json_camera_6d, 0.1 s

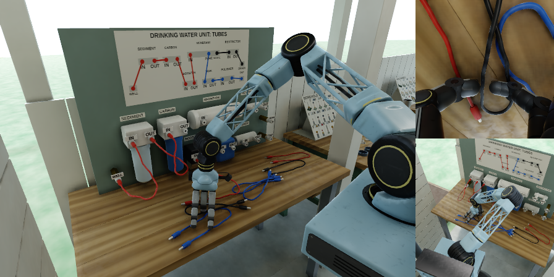R -16 274 959, -5 92 39, -4 39 -92, 13, tips 0 -19 158, 30 125 157, 0 17 160, -30 125 157. Base. Camera 636, -3 -92 -39
{"arm": {"position": [-0.016, 0.274, 0.959], "rotation": [0.998, 0.059, -0.017, -0.039, 0.392, -0.919], "gripper": 0.013, "thumb": [0.000, -0.019, 0.158], "index": [0.030, 0.125, 0.157], "middle": [0.000, 0.017, 0.160], "ring": [-0.030, 0.125, 0.157]}, "base": [0.000, 0.000, 0.000]}

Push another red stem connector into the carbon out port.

{"arm": {"position": [-0.015, 0.281, 0.962], "rotation": [0.998, 0.062, -0.019, -0.042, 0.398, -0.916], "gripper": 0.013, "thumb": [0.000, -0.019, 0.158], "index": [0.030, 0.125, 0.156], "middle": [0.000, 0.017, 0.160], "ring": [-0.030, 0.125, 0.157]}, "base": [0.000, 0.000, 0.000]}
